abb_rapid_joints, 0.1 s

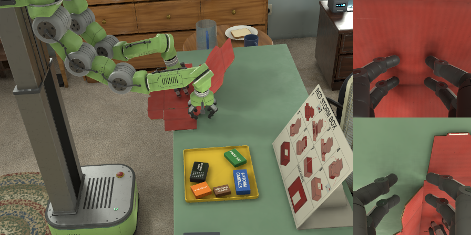R joints 9 28 21 51 66 -128 -139, 612 -196 33, 0 35 -94, -100 0 0, 40, tips 18 -28 146, 18 28 147, -18 28 147, -18 -28 146. L joints -26 4 29 77 34 -119 -25, 535 5 23, 26 -1 -97, 1 100 -1, 36, tips 19 26 146, 18 -26 147, -18 -28 146, -18 27 146. Torso joints 738. Base. Camera 572 -1769 1172, -4 81 -59, 100 -1 -8
T_ROB_R: MoveAbsJ [9.1,28.3,20.7,51.1,66.4,-128.4,-139.1], vmax, fine, tool0;
T_ROB_R: g_MoveTo 40.4;
T_ROB_R: Set_thumb [18.3,-28.3,146.4];
T_ROB_R: Set_index [18.4,28.1,146.7];
T_ROB_R: Set_middle [-18.4,27.9,146.9];
T_ROB_R: Set_ring [-18.4,-27.7,146.4];
T_ROB_L: MoveAbsJ [-26.1,3.8,29.5,76.9,34.1,-118.8,-25.4], vmax, fine, tool0;
T_ROB_L: g_MoveTo 36.2;
T_ROB_L: Set_thumb [18.9,26.2,146.5];
T_ROB_L: Set_index [18.4,-26.0,146.5];
T_ROB_L: Set_middle [-18.4,-27.8,146.4];
T_ROB_L: Set_ring [-18.4,27.5,146.5];
Set_torso [737.8];
Set_base [0.0,0.0,0.0];

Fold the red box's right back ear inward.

T_ROB_R: MoveAbsJ [7.5,20.1,26.9,56.9,68.3,-133.6,-133.2], vmax, fine, tool0;
T_ROB_R: Set_thumb [18.3,-27.7,146.4];
T_ROB_R: Set_index [18.4,28.8,147.2];
T_ROB_R: Set_middle [-18.4,28.1,147.0];
T_ROB_R: Set_ring [-18.4,-27.5,146.1];
T_ROB_L: MoveAbsJ [-25.7,4.0,29.0,75.6,35.0,-119.2,-25.3], vmax, fine, tool0;
T_ROB_L: g_MoveTo 37.1;
T_ROB_L: Set_thumb [19.5,27.7,146.5];
T_ROB_L: Set_index [18.4,-24.4,146.5];
T_ROB_L: Set_middle [-18.4,-27.7,146.5];
T_ROB_L: Set_ring [-18.4,27.1,146.4];
Set_base [0.1,0.0,0.0];
